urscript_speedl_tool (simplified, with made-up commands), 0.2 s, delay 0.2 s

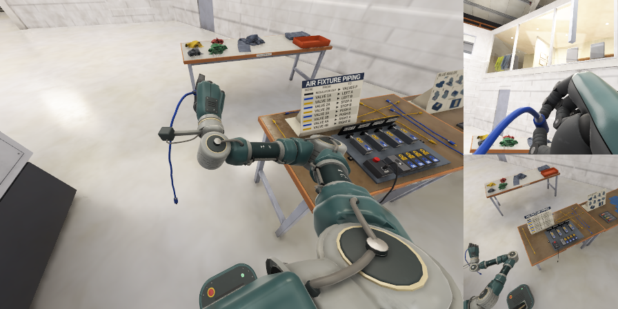R -106 243 444, -40 33 85, 27 -85 46, 2, tips 16 34 107, 19 59 108, 6 43 66, -10 40 60, -20 37 57. Base. Head -23 50. Camera 1561, 0 77 63, 100 0 0

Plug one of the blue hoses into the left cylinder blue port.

speedl(in_tool([0.000, 0.000, 0.000, 0.00, 0.00, 0.00]), a=5)
rq_move(255)
set_thumb([0.000, 0.000, 0.000])
set_index([0.000, 0.000, 0.000])
set_middle([0.000, 0.000, 0.000])
set_ring([0.000, 0.000, 0.000])
set_little([0.000, 0.000, 0.000])
set_base([0.000, 0.000, 0.00])
set_head([0.00, 0.00])
